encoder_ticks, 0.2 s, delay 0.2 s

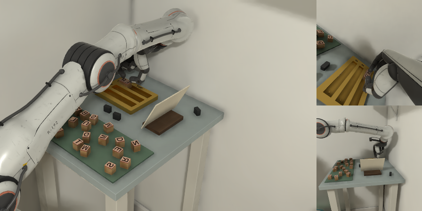R joints 2 61 38 13 100 -123, 784 135 36, -4 11 -99, 9 99 10, 6, tips 25 47 155, 26 87 157, 9 62 105, -14 57 92, -31 56 81. Torso joints 386. Camera -270 -539 769, 74 38 -55, 49 -87 6
2072,2746,2483,2194,3182,644,6,25,47,155,26,87,157,9,62,105,-14,57,92,-31,56,81,386

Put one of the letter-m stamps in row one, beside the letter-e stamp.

2083,2647,2611,2190,3187,602,10,25,44,155,25,90,157,9,62,105,-14,57,93,-30,56,84,386
